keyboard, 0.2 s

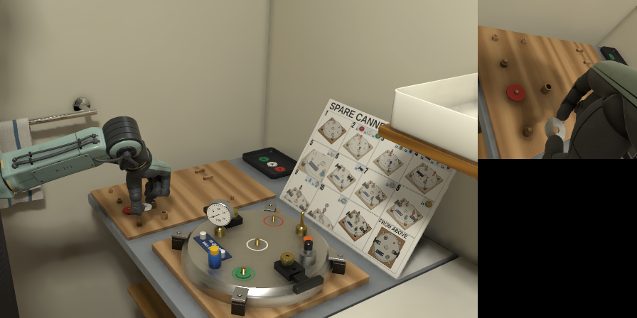R -203 632 1107, 0 100 0, 29 -1 96, 13, tips 22 33 129, 24 78 131, 8 53 77, -13 50 69. Base. Camera 696, 1 41 91, 100 -3 0

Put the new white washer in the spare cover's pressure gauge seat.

> d31 r26 s16 e5 x13 middle 0 1 -1
